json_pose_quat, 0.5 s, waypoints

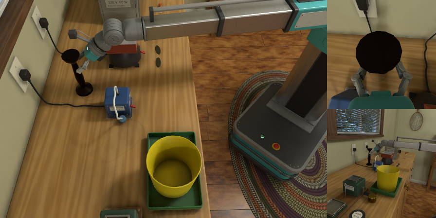R 915 -660 144, 61 -46 -65, -60 -80 0, 60. Camera 1188 29 839, -41 -39 -83, -69 73 0
{"arm": {"position": [0.915, -0.660, 0.144], "rotation": [0.133, 0.861, -0.289, 0.397], "gripper": 0.060}}

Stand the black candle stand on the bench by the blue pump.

{"arm": {"position": [0.929, -0.671, 0.144], "rotation": [0.133, 0.861, -0.289, 0.398], "gripper": 0.020}}
